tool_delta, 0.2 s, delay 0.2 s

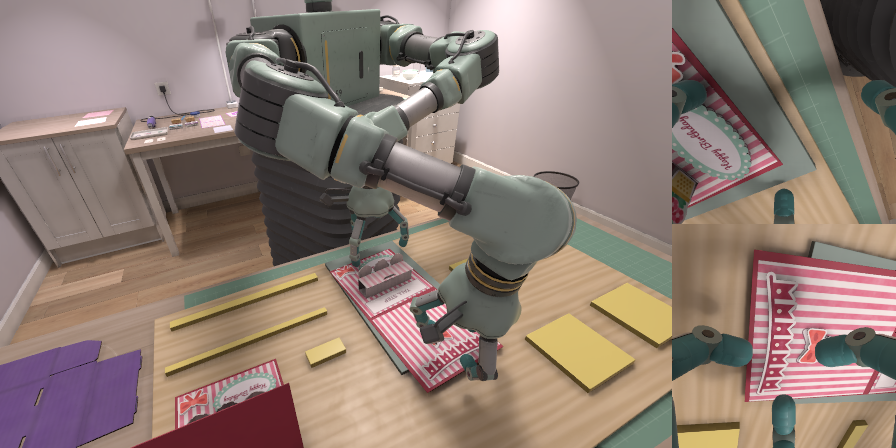R 149 406 316, -8 98 19, -10 -20 97, 48, tips 0 -32 133, 28 16 133, -28 16 133. L 53 426 600, 2 100 4, -46 -2 89, 120, tips 0 68 147, 59 -34 147, -59 -34 147. Base. Camera 459, -3 53 85, 100 6 0

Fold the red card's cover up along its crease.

R499489506494503458500t500500500i500500500m501500500 L499501504498497500501t500500500i500500501m500500500 B500500500
